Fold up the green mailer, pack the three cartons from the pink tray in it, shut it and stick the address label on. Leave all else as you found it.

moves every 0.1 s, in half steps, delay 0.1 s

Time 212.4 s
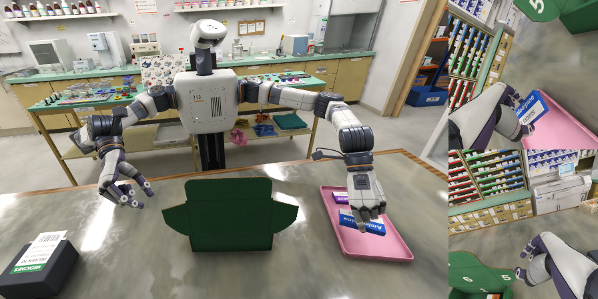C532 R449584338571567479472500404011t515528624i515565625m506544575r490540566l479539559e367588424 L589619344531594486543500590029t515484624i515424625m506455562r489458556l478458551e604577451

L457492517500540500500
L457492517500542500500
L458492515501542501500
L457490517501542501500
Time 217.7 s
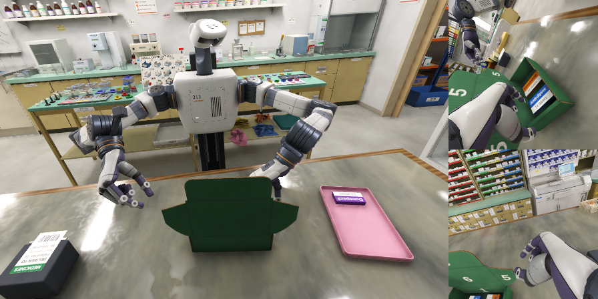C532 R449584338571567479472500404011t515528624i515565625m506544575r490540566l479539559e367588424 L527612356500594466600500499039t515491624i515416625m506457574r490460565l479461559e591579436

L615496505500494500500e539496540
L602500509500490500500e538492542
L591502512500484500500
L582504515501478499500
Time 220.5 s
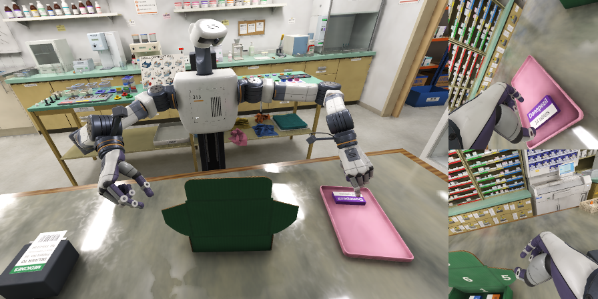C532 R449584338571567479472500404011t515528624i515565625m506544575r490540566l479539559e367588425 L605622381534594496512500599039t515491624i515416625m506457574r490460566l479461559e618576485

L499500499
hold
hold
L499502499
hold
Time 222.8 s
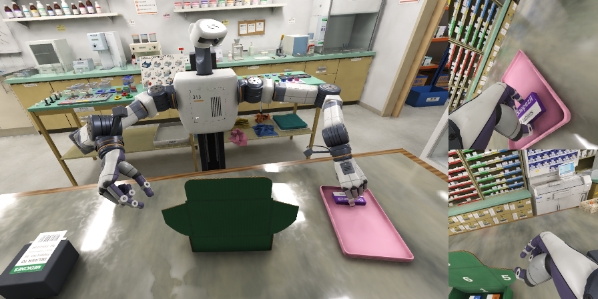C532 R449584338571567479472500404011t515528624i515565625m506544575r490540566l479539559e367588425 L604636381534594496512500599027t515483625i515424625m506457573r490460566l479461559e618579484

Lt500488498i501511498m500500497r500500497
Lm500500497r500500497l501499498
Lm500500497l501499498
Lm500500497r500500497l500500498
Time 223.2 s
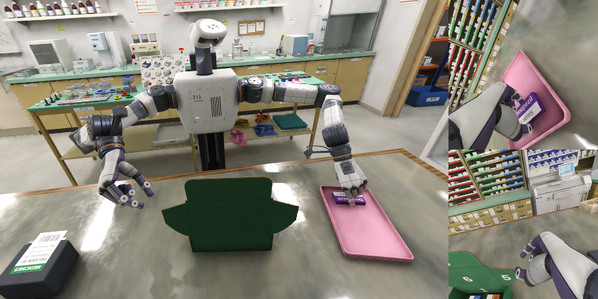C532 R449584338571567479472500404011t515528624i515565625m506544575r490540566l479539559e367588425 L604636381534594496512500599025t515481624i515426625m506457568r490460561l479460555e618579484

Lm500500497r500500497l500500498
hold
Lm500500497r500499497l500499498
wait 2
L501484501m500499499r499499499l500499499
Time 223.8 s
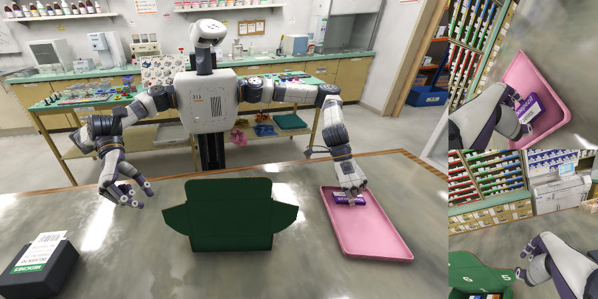C532 R449584338571567479472500404011t515528624i515565625m506544575r490540566l479539559e367588425 L604636381534594496512500599025t515481624i515426625m506457564r491459557l479459552e618579484

L501468501
L497444500
L494432497500504500500m500499499r500498499
L483436492500512500500
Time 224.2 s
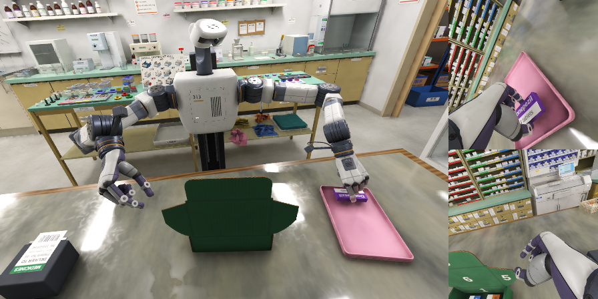C532 R449584338571567479472500404011t515528624i515565625m506544575r490540566l479539559e367588425 L604628381534594496512500599026t515481624i515426625m506456563r490458556l478458551e618577485

L473454488500522500500
L460474481500534500500e498490484
L454486478500540500500
L451490476500542500500
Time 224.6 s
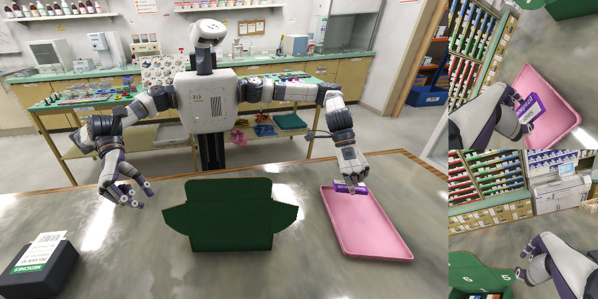C532 R449584338571567479472500404011t515528624i515565625m506544575r490540566l479539559e367588425 L598620378533594490529500596026t515481624i515426625m506455563r490457556l478458551e618576483

L450492477500542500500
L450490477500542500500
L449490476500542500500
L450490474500542500500
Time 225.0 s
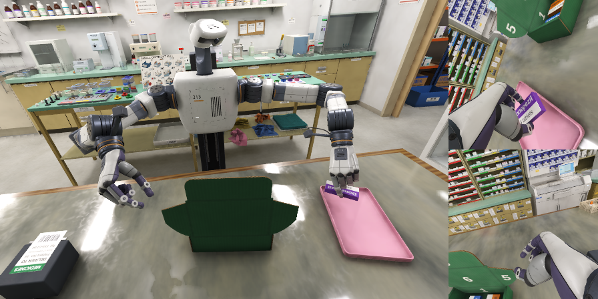C532 R449584338571567479472500404011t515528624i515565625m506544575r490540566l479539559e367588425 L588618373529594482555500584026t515481624i515426625m506455563r490457556l478458551e616576477

L451490476500542500500
L451490476500542500500
L451492476499542501500
L451492476500542503500
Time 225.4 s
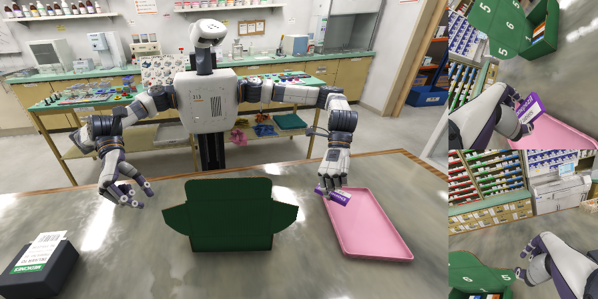C532 R449584338571567479472500404011t515528624i515565625m506544575r490540566l479539559e367588425 L578616368523594474576499565026t515481624i515426625m506455563r490457556l478458551e614578470

L451492476501542501500
L451490476500542500500e479502452
L451490476499542499500e476500450
L451490476500542500500e473500450
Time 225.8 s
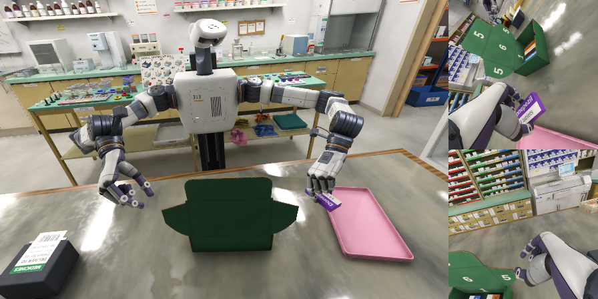C532 R449584338571567479472500404011t515528624i515565625m506544575r490540566l479539559e367588424 L568614363514594469591500540026t515481624i515426625m506455563r490457556l478458551e610578460

L451490476500542500500
L449490476500540500500
L443492479500536500500
L432494482500528500500
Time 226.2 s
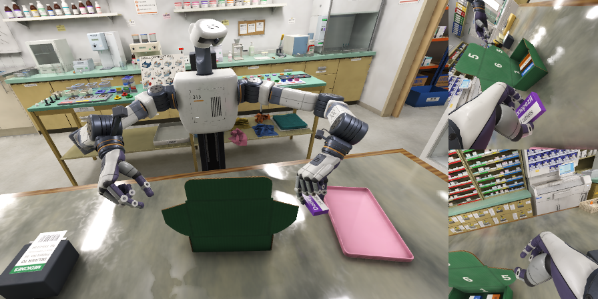C532 R449584338571567479472500404011t515528624i515565625m506544575r490540566l479539559e367588424 L558612359505594466599500513026t515481624i515426625m506455563r490457556l478458551e603579450

L419496486500522500500
L402498489500514500500e467496460
L391502493500508500500
L384502497
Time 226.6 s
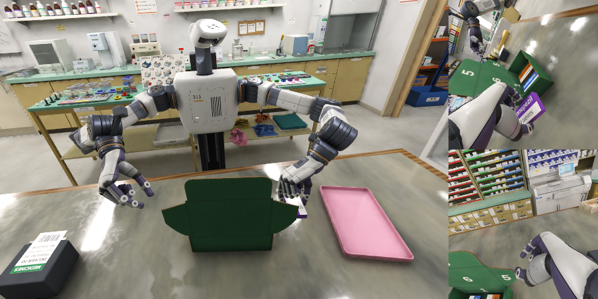C532 R449584338571567479472500404011t515528624i515565625m506544575r490540566l479539559e367588424 L541612356500594466600500500026t515481624i515426625m506455563r490457556l478458551e596579441

L380502498
L380504498e454494456
L380504498
L378502500
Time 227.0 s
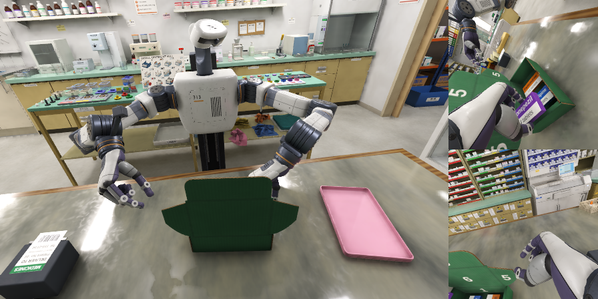C532 R449584338571567479472500404011t515528624i515565625m506544575r490540566l479539559e367589424 L517613356500594466600500499026t515481624i515426625m506455563r490457556l478458551e587578433

L384502500
L407504499t502489498
L435502499
L467500499
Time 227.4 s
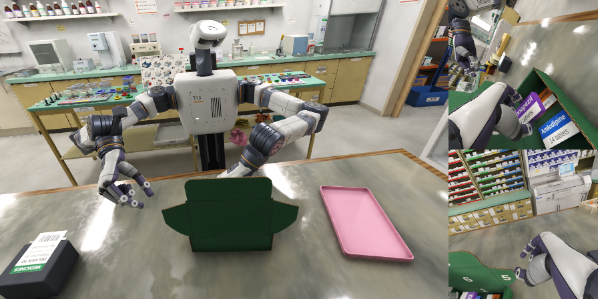C532 R449584338571567479472500404011t515528624i515565625m506544575r490540566l479539559e367589424 L497613356500594466600500499026t515481624i515426625m506455563r490457556l478458551e576578426

hold
hold
hold
hold
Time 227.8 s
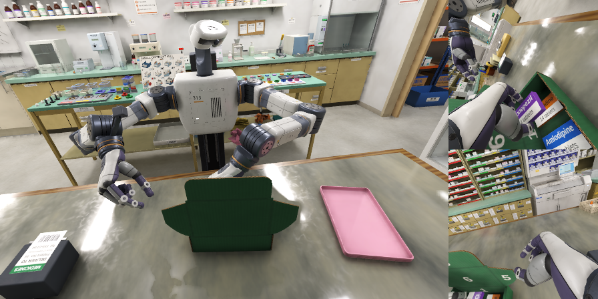C532 R449584338571567479472500404011t515528624i515565625m506544575r490540566l479539559e367589424 L494613356500594466600500499026t516481624i515426625m506455563r490457556l478458551e576578425

L489526497e494502497
L479554496
L477580495
L487588493
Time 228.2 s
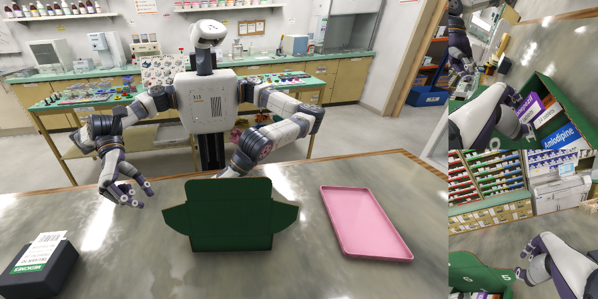C532 R449584338571567479472500404011t515528624i515565625m506544575r490540566l479539559e367588424 L491620355500594466600500499026t516481624i515426625m506455562r490457556l478458551e574581424

L496572496t499489498i501511498
L500546500t500492499i501509499
L500520500t500497500i500503500
Lt501501500i500499500
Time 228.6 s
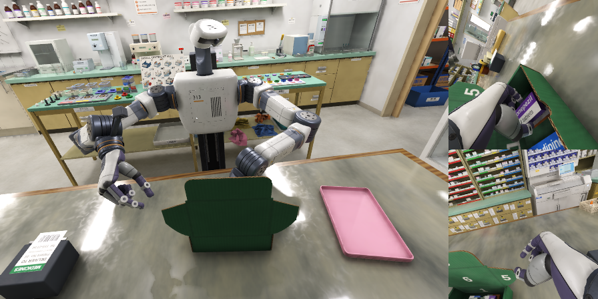C532 R449584338571567479472500404011t515528624i515565625m506544575r490540566l479539559e367588424 L490632355500594466600500499026t515481624i515425625m506455562r490457556l478458551e573587425

L500500500t501503500i500497500
hold
hold
L500496500t500502500i500499500m500501502r500501501l500501501
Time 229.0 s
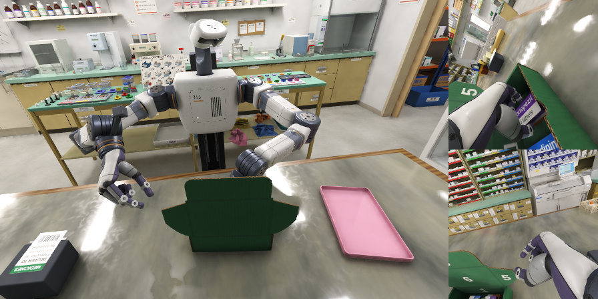C532 R449584338571567479472500404011t515528624i515565625m506544575r490540566l479539559e367588424 L490633355500594466600500499030t516484624i515422625m506455562r490457556l478458551e573587425

L504482501t499502500i500498500m500501506r500501502l500501504
L507462501t499503500i500497500m500502507r500502506l500501503
L514432503m500501507r500501504l501502506e514464503
L523412505501498501500m500500506r500503504l501501504e518456504
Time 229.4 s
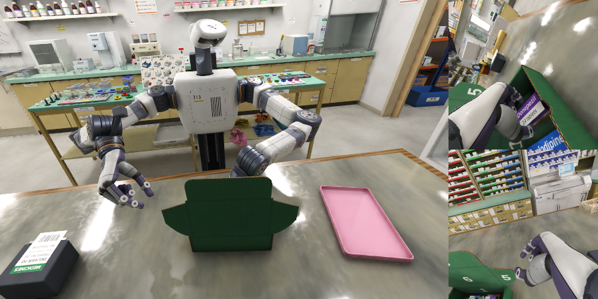C532 R449584338571567479472500404011t515528624i515565625m506544575r490540566l479539559e367588424 L492626355500594466600500499033t515487624i515420625m506457570r490459561l478460555e574584425

L537412508504492504500r500502504l500500503e531458513
L551428510507486510500t500498500i500501500m500499503r500501505l500500503e542474523
L568450513513478515500t500493500i501506500m500499500r500499502l500500501e556488537
L578466514515472519500t500497500i500503500m500500501r500499502l501501501e560494541
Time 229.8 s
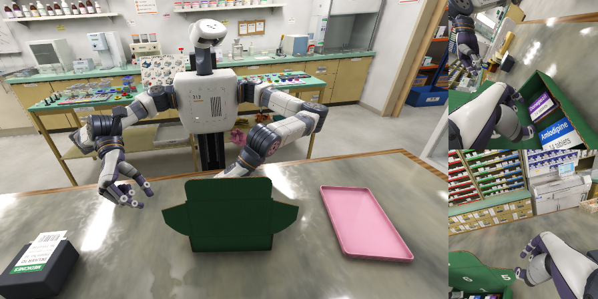C532 R449584338571567479472500404011t515528624i515565625m506544575r490540566l479539559e367588424 L499612356498595469600504506033t515486624i515420625m506456574r490461565l478461559e579578427

L584476517516470521500t500496500i500504500m500501500r500499500
L584474517516470521500t500501500i499500500m500500501r500500501
L582474515516470521500t500496500i500504500m500500499r499500500
L581478514519468521500t500498500i500502500m500499500r500500501
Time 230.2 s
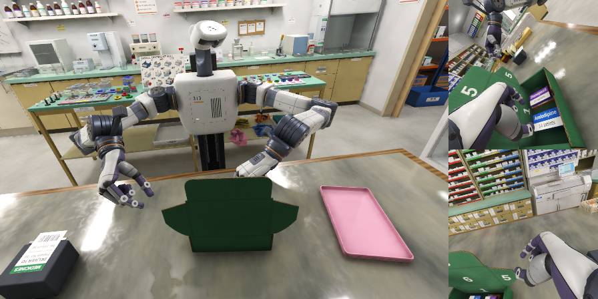C532 R449584338571567479472500404011t515528624i515565625m506544575r490540566l479539559e367589424 L517606360489597479594517529027t515483624i515424625m506456574r490460566l479461559e594578439

L575478508517468519500t500496500i501504500r500500499
L569478506516470521500t500499500i500501500m500500501r500500501e536494543
L559480502516470521500t500497500i500504500m500501500r500500499
L554480499516470521500t500501500i499500500r500500501
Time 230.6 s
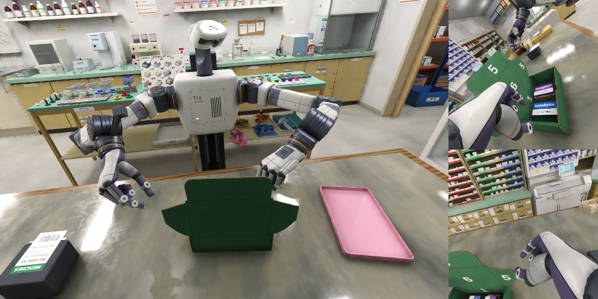C532 R449584338571567479472500404011t515528624i515565625m506544575r490540566l479539559e367588424 L531601362478597487582526551023t516479624i515427625m506456574r490460566l479461559e602578447

L545484493517470519500t500496499i500504499m500500499r500500499
L542484488516470521500t499500500i499500500m500500501r500500501
L538484486516468521500t500496500i501504500m500499500r500500499
L537484488516470521500t500499501i500500501m500500501r500500501
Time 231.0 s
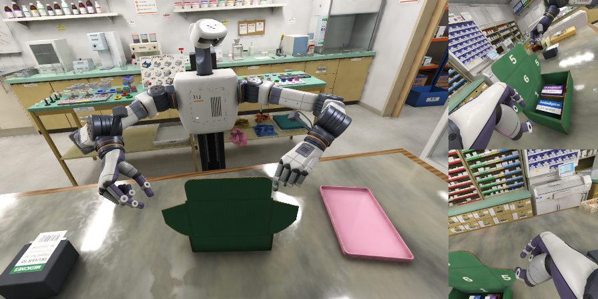C532 R449584338571567479472500404011t515528624i515565625m506544575r490540566l479539559e367588424 L539598360467594492566529570020t515478624i515429625m506457574r490460566l479461559e605578452

L537482488515470519500t500497500i500504500m500500499r500499500
L539484488516470521500t500501500i499500500m500500501
L538484489516468521500t500499500i500501500
L537486488517468519500i500501500m500500501
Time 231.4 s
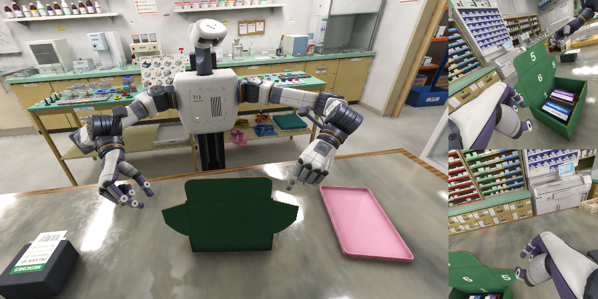C532 R449584338571567479472500404011t515528624i515565625m506544575r490540566l479539559e367588424 L546595358455589494546528584017t515476624i515431625m506457574r490459566l479461559e607578455

L534484488516470518500t500495499i501506499m500500499r500500499
L531486485515470519500t500498500i500502500m499500500r500501500e507486510
R501502499 L525486480516470521500t500496499i500504499m500500499
R504504498 L521488473516468521500t499502500i499498500m500500501r500500501
